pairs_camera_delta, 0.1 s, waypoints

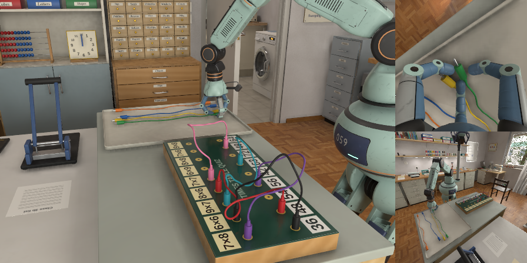R 79 -63 1334, 9 91 40, -71 33 -62, 27, tips 0 -22 132, 19 11 132, -19 10 132. Base. Camera 436, 0 -93 -37

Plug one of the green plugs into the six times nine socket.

position x=+0 y=+1 z=+0 rotation rx=-0.1 ry=+0.0 rz=-0.2 grip=+1 thumb thumb_x=+0 thumb_y=+0 thumb_z=+0 index index_x=+0 index_y=+0 index_z=+0 middle middle_x=-1 middle_y=+2 middle_z=+1 | base forward=+0 left=+0 turn_left=+0.0
